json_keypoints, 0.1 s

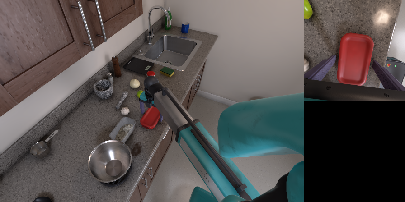R 452 580 29, 0 0 -100, 0 -100 0, 118. Camera -113 264 875, 59 33 -74, 47 -88 -2
{"arm": {"points": [451.9, 579.8, 149.0, 452.0, 648.7, 28.9, 451.8, 510.6, 29.1]}}

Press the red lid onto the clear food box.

{"arm": {"points": [451.7, 579.7, 137.8, 452.0, 649.0, 17.8, 451.6, 510.4, 17.8]}}
